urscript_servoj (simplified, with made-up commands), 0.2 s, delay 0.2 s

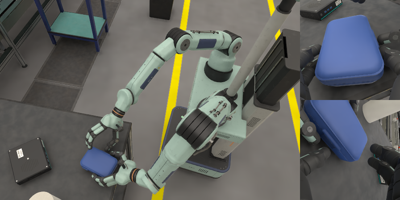R joints -48 76 0 66 78 10 -74, 567 516 64, 28 78 -56, 64 28 71, 80, tips 0 -52 177, 15 50 178, -15 50 178. L joints 55 28 -10 119 84 62 -98, 510 589 29, 87 -11 -48, -19 -97 -12, 112, tips 0 69 177, 15 -65 178, -15 -65 178. Torso joints 446. Camera 268 833 1074, 11 -54 -83, -96 -28 5
right: servoj([-0.8428, 1.3350, 0.0064, 1.1433, 1.3531, 0.1711, -1.2947])
right: rq_move(122)
right: set_thumb([0.000, -0.052, 0.177])
right: set_index([0.015, 0.050, 0.178])
right: set_middle([-0.015, 0.050, 0.178])
left: servoj([0.9526, 0.4890, -0.1660, 2.0773, 1.4617, 1.0741, -1.7143])
left: rq_move(68)
left: set_thumb([0.000, 0.069, 0.177])
left: set_index([0.015, -0.065, 0.178])
left: set_middle([-0.015, -0.065, 0.178])
set_torso([0.446])

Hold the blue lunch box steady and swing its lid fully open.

right: servoj([-0.8700, 1.3517, -0.0208, 1.1187, 1.3398, 0.1814, -1.2528])
right: set_thumb([0.000, -0.051, 0.177])
left: servoj([0.9535, 0.4927, -0.1659, 2.0752, 1.4621, 1.0752, -1.7161])
left: rq_move(89)
left: set_thumb([0.000, 0.063, 0.177])
left: set_index([0.015, -0.058, 0.178])
left: set_middle([-0.015, -0.057, 0.178])
